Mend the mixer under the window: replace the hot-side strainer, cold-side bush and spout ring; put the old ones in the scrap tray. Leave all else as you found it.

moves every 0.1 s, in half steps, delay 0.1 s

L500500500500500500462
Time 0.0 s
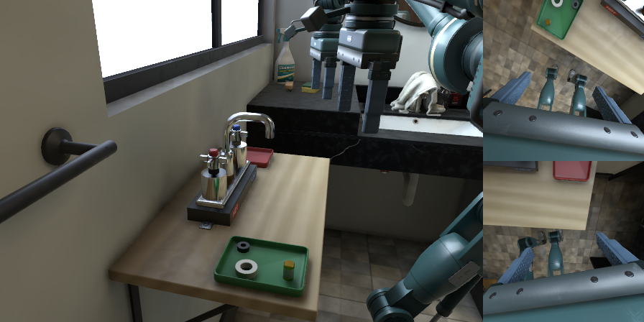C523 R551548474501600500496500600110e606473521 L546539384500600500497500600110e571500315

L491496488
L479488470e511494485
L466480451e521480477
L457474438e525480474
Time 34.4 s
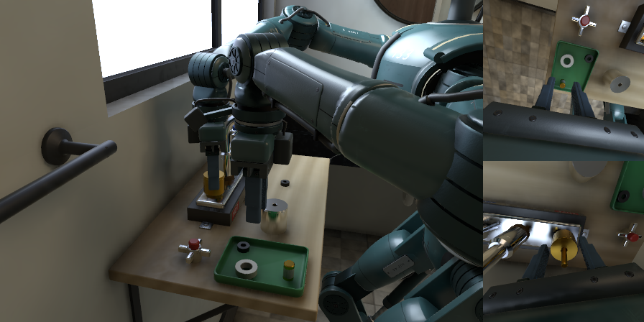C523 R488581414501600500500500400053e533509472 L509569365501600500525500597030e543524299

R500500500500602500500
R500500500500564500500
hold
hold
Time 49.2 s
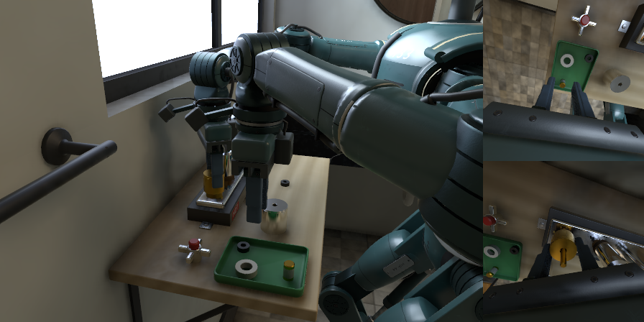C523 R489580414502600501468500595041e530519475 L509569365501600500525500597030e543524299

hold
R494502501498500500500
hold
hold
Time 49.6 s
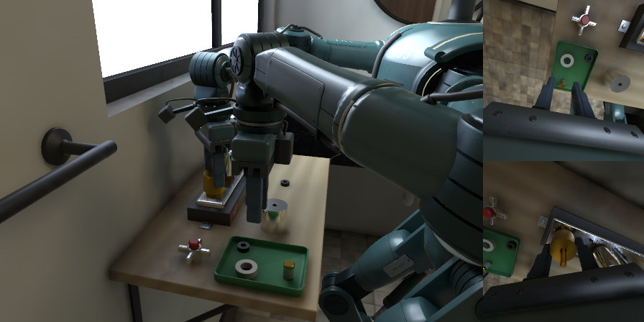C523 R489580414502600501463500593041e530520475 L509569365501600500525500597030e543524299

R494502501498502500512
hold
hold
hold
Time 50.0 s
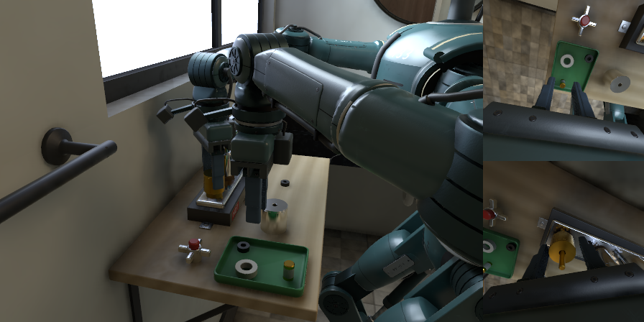C523 R488581414501600500464500593053e530520475 L509569365501600500525500597030e543524299

R501500498500508500500e501492498
R500500498500546500500
R500500500500586500500
R500500500500606500500
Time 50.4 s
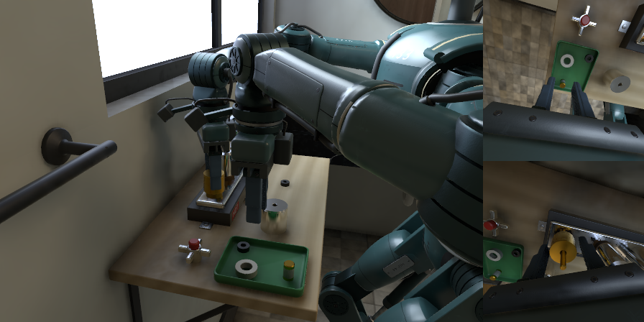C523 R488581414501600500486500599053e531519475 L509569365501600500525500597030e543524299

R500500500502610500500
R500500500502610500500
R500500500500608500500
R500500500500608500500
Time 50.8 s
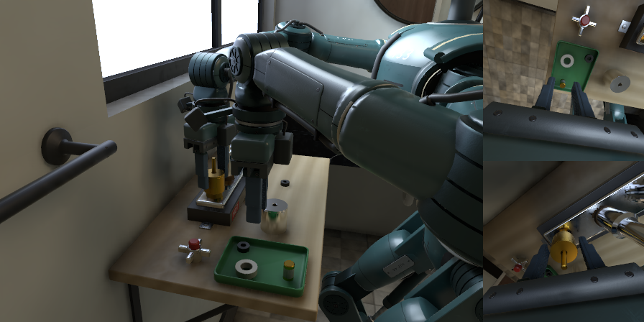C523 R488581414501600500563499578053e531517475 L509569365501600500525500597030e543524299

R500500500502610500500
R500500500501610498500
R500500500500610500500e503482497
R500500500500610500500
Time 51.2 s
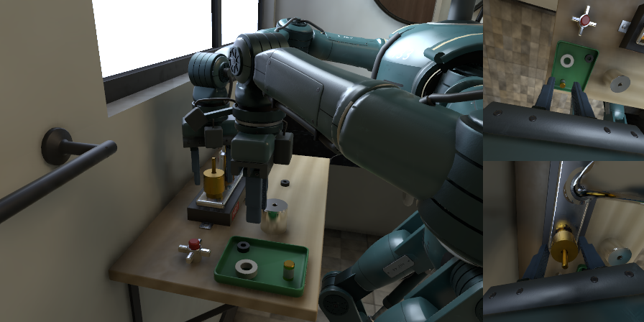C523 R488581414501600500600499507053e531515474 L509569365501600500525500597030e543524299

R502500500500608500500
R500500500500608500500
R500500500501610498500
R500500498501610498500
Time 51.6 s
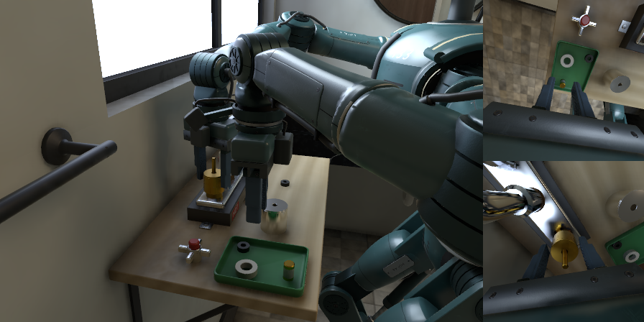C523 R488581414501600500573499432053e532512474 L509569365501600500525500597030e543524299

R500500498502608500500
R500500500502608500500
R500500500500610500500
R500500500500610500500
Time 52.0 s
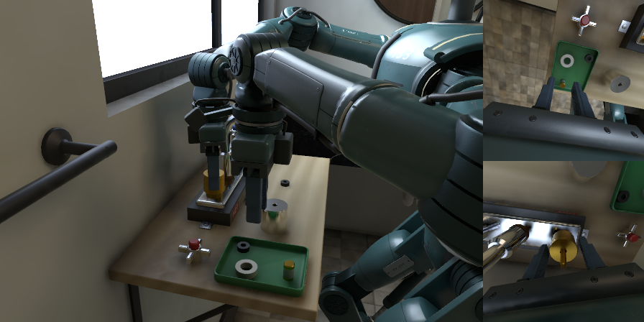C523 R488581414501600500500500400053e532510472 L509569365501600500525500597030e543524299

R500500500502602500500e508480490
R500500500502564500500
R500500500500522500500
hold
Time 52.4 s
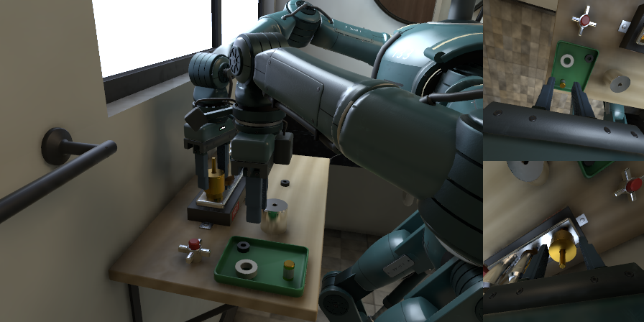C523 R488581414501600500444500417053e533506470 L509569365501600500525500597030e543524299

R500498502500500500480
hold
R500500500
hold
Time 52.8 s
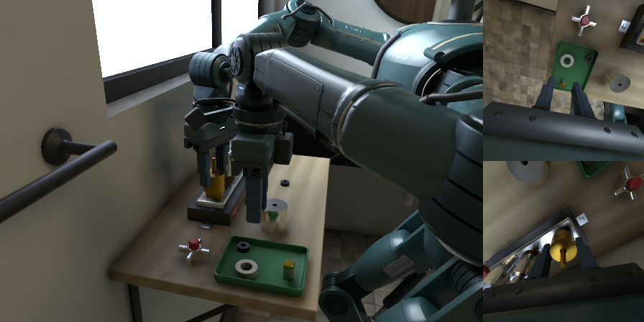C523 R488580414501600500444500417042e533506471 L509569365501600500525500597030e543524299

hold
R500498500
R500494500500492500490
R500494500500454500500
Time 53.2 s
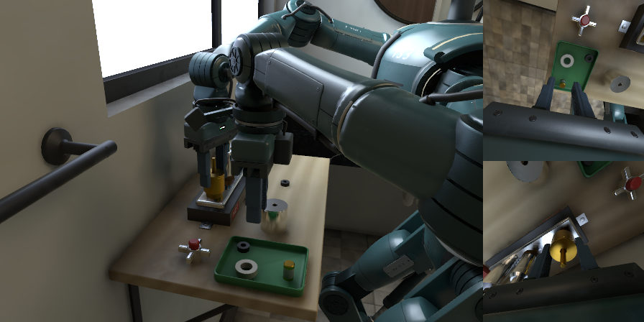C523 R488580414501600500445500417041e534506471 L509569365501600500525500597030e543524299

R500494500498414500500
R500494500498394500500
R500494500498390500500
R500494500498392500500
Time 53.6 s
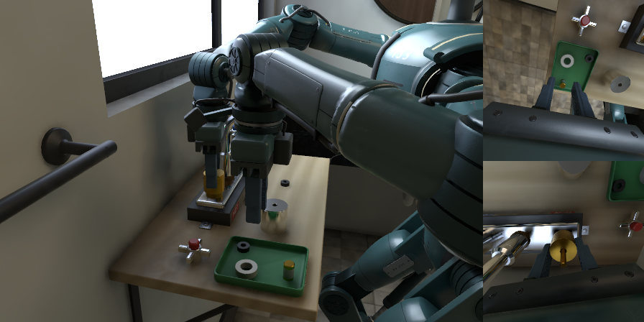C523 R488580414501600500505500400041e533509472 L509569365501600500525500597030e543524299

R500494502498392500500
R500494502498390500500
R499494502498390500500
R499494502496390501500
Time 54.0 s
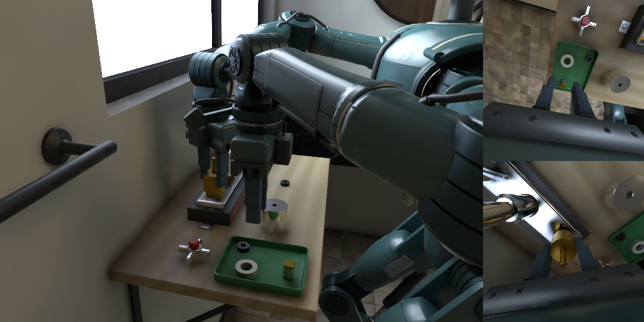C523 R489580414501600501576500435041e532512473 L509569365501600500525500597030e543524299

R499494502496392499500
R499494502498392499500
R499496504498390499500e499504504
R497496505498390499500
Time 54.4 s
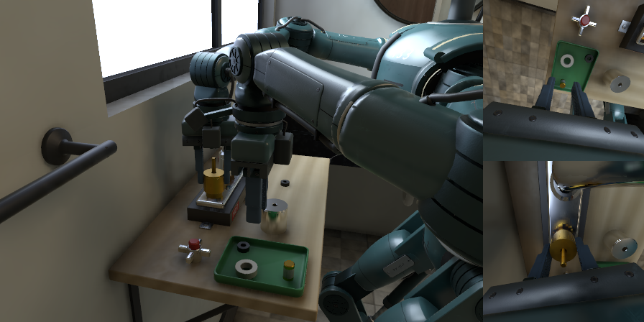C523 R489580413501600500599499512041e531515474 L509569365501600500525500597030e543524299

R497496505498392500500
R497496503498392500500
R497500503500390502500
R497502503500390502500
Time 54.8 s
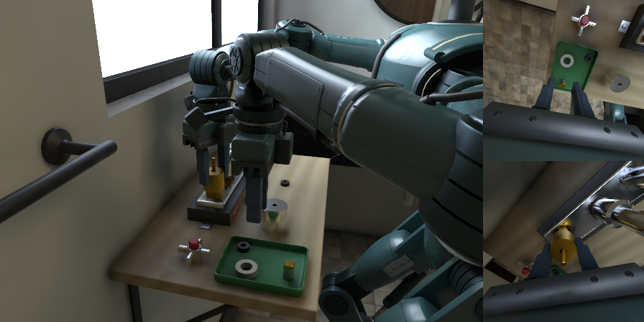C523 R489580414501600499559500581041e531516475 L509569365501600500525500597030e543524299

R497502503500392502500
R497502503499392502500
R496500501499398502500
R496500501500436502500
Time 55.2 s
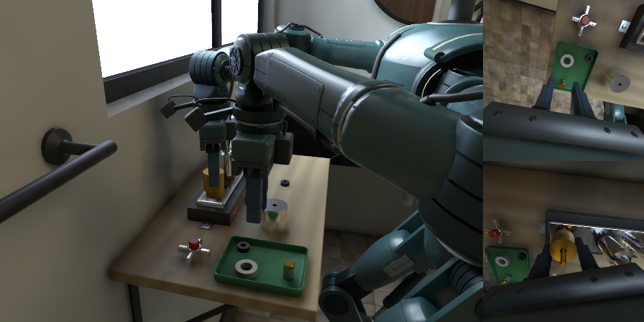C523 R489580414502600499482501598041e531519476 L509569365501600500525500597030e543524299

R496502501500476502500
hold
hold
R498504500
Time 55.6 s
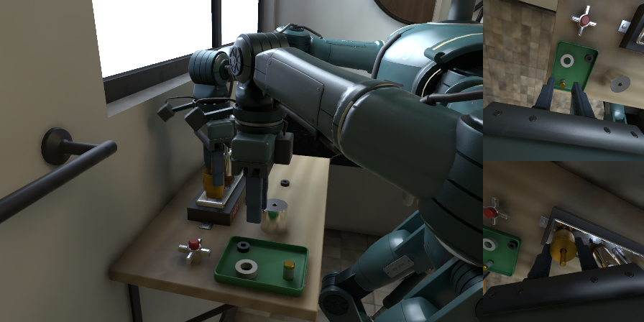C523 R489580414502600499463501593041e530519476 L509569365501600500525500597030e543524299

R498506500500502502510
R496506501500502502507
hold
hold
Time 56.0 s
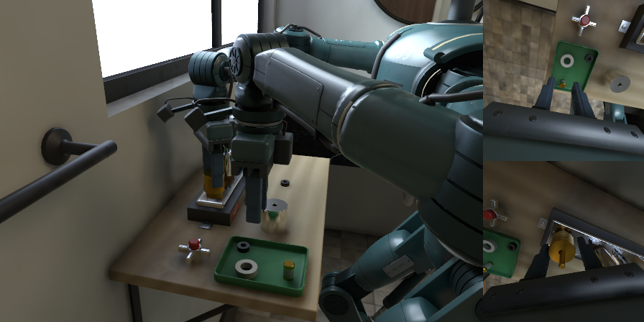C523 R488580414501600500464501593048e530519476 L509569365501600500525500597030e543524299

R501500498
R501486498
R502472500
R502470500
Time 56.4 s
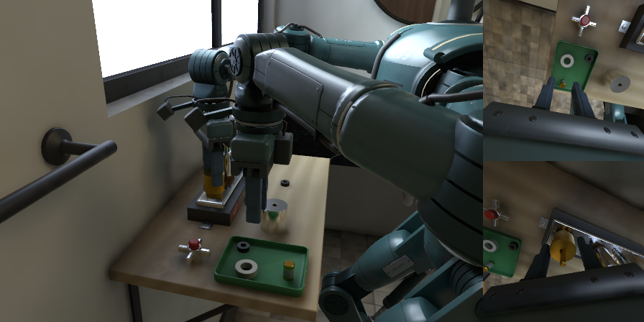C523 R488578414501600500464501593048e531519476 L509569365501600500525500597030e543524299

R500474500
R500486500
R500496500
hold
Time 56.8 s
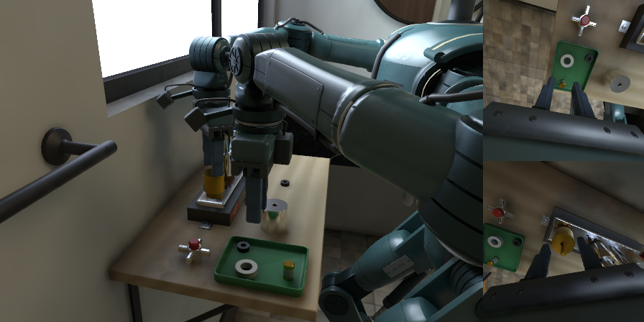C523 R488574414501600500464501593048e531516476 L509569365501600500525500597030e543524299

R500500500500500500460
R500500500500500500460
R500500500500500500460
R500500500500500500464
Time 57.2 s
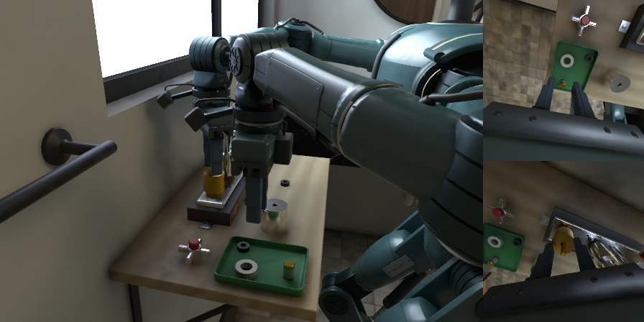C523 R488574414501600500464501593032e531516476 L509569365501600500525500597030e543524299

hold
hold
hold
hold
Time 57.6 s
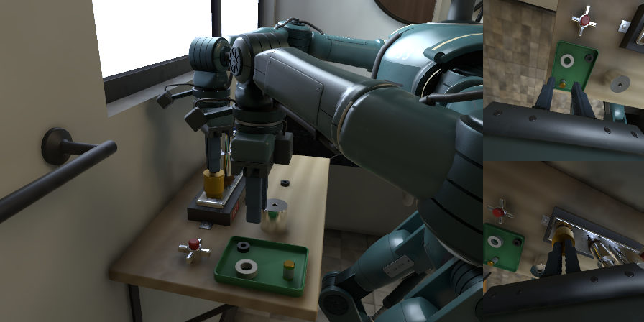C523 R488574414501600500464501593007e531516476 L509569365501600500525500597030e543524299

hold
hold
R500482500
R500462500
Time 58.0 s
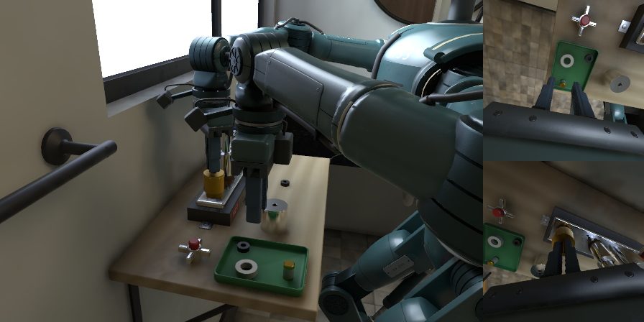C523 R488574414501600500464501593007e531516476 L509569365501600500525500597030e543524299

R500452500
R500446500
R500430502
R504414501
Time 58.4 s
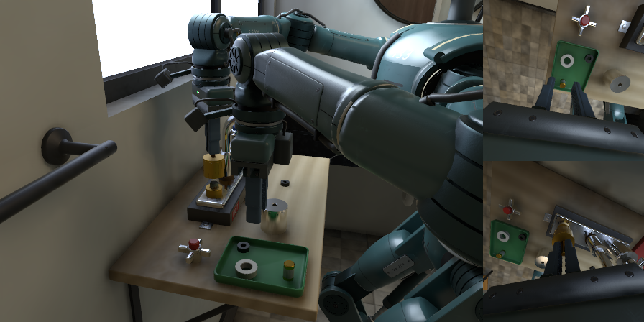C523 R488563414501600500464501593007e532512475 L509569365501600500525500597030e543524299

R510404506
R515400513
R529406528e518444525
R546418540 L499500504
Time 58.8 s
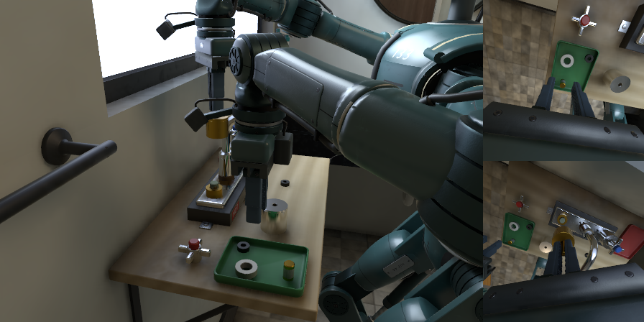C523 R491542416500600499464501593007e535502475 L509569365501600500525500597030e543524299

R562438553 L491500523
R572458561 L482500545e452484530
R576482569 L471500570e429478547
R579496572 L463500589e415478565
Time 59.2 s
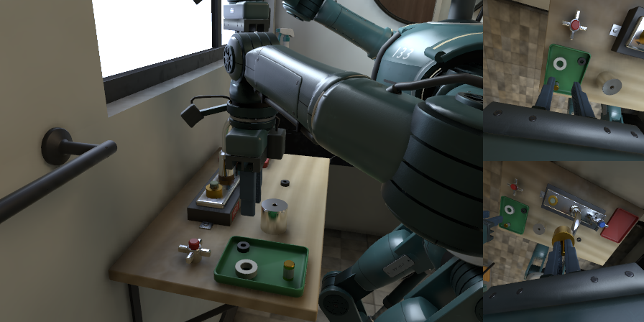C523 R505530428500600499464501593007e539493489 L506569372501600500525500597030e538523302

R580506572501500498500 L459502598e413478578
R582510569 L457502598500500500500
R582512569 L459500598
R580512570e544508582 L459500598
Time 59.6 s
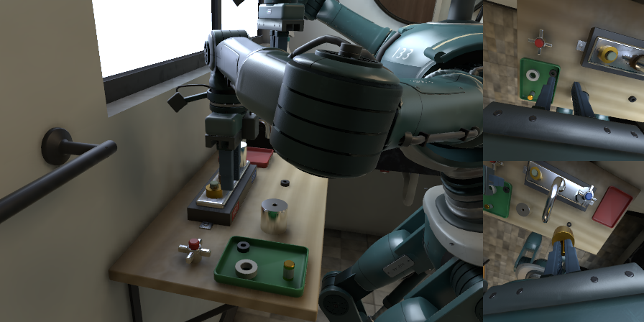C523 R522531443500600500464500593007e546492509 L497570392502600499525501597030e520518319

R580514572e549508579 L462502593
R580516568e553512576 L468504582
R569532558 L478514554
R552550545 L488524529
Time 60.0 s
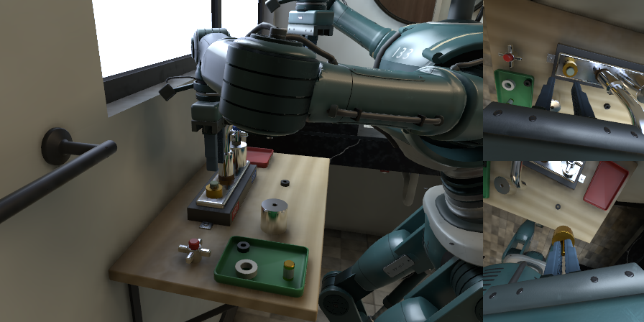C523 R540534457500600500464500593007e556494527 L490570412502600499525501597030e508516338

R531552526 L494518510
R512544509
R502524501 L500500498
R500508500 L500500500
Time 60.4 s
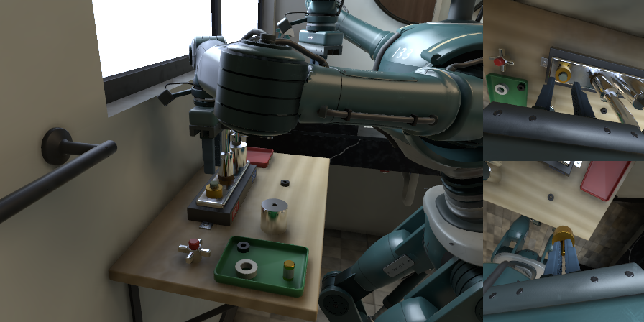C523 R545544462501600500464501593007e561501535 L489573414502600499525500597030e507518341

hold
hold
L502524500
L503546497
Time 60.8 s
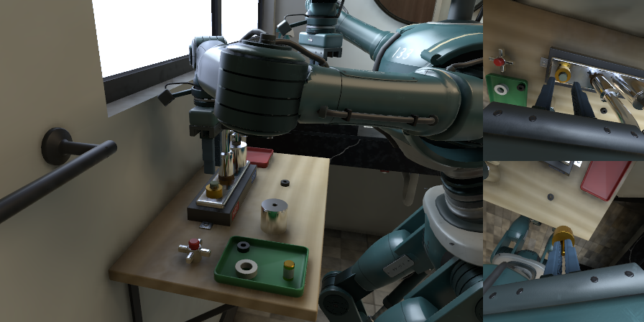C523 R545544462501600500464501593007e561501535 L489574414501600499525500597030e507518341

L501548498
L500536498
L500518500
L500506500
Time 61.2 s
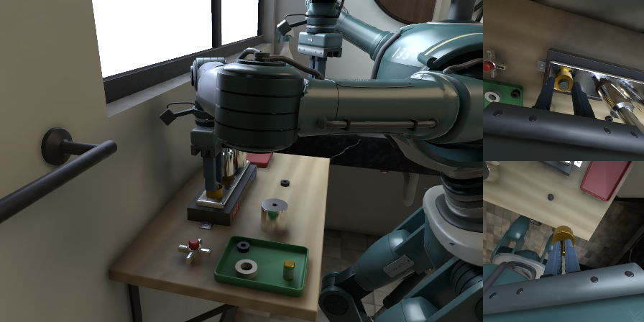C523 R545544462501600500464501593007e561501535 L489583413502600499525500597030e506522341

hold
L500500500500500500482
hold
hold
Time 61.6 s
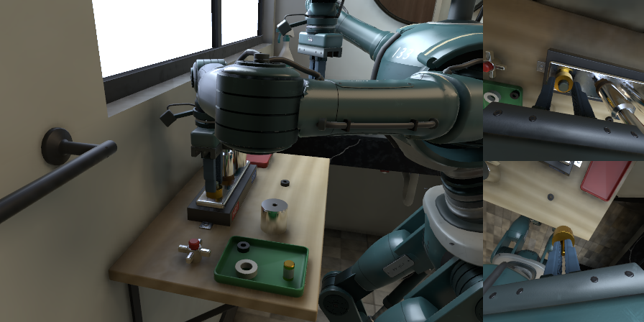C523 R545544462501600500464501593007e561501535 L489583414501600499525500597026e506523341

hold
hold
hold
L500500500500500500495
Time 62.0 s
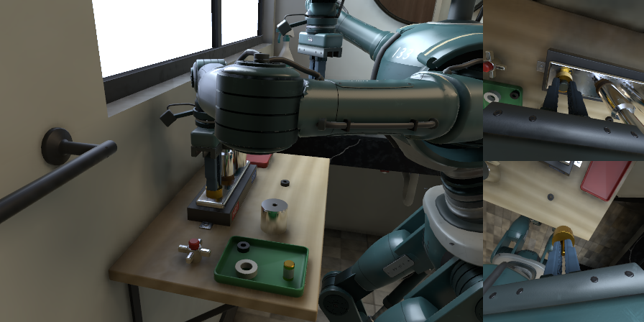C523 R545544462501600500464501593007e561501535 L489583414501600499525500597016e506523341

hold
hold
L500482500
L500460500
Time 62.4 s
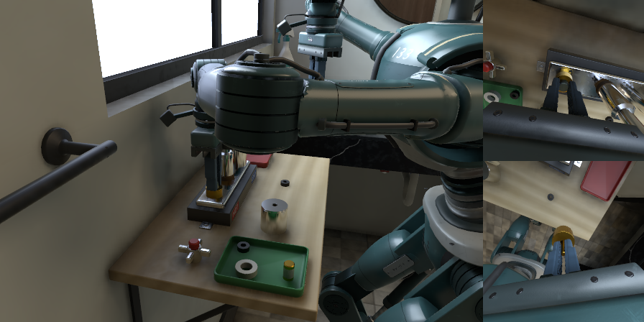C523 R545544462501600500464501593007e561501535 L489583413502600499525500597016e506523341

L500444500
L500434500e504464501
L500414502
L501400504
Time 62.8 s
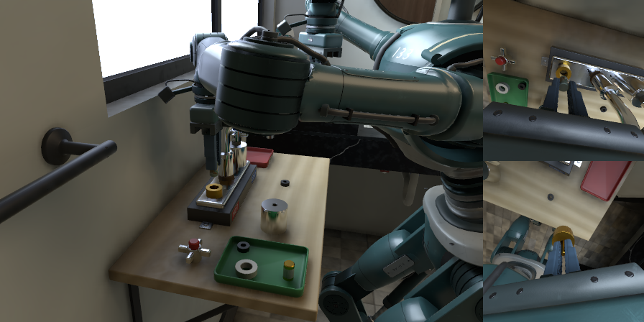C523 R545544462501600500464501593007e561501535 L489570413501600499525500597016e507517341

L503394512
L504398526
L506412550
L507432574
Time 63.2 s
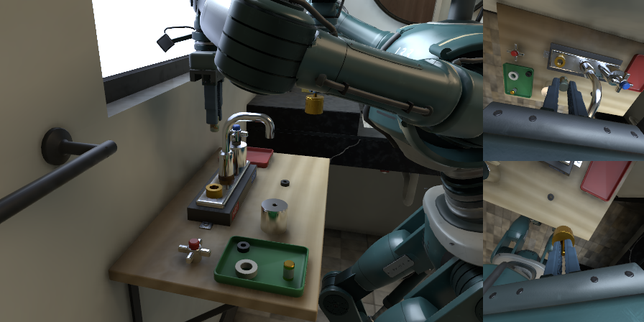C523 R545544462501600500464501593007e561501535 L490547418501600499525500597016e508508345

L508464595e492468590
L508492605e494480598
L509514607e496496597
L508526605502500500500e500506597
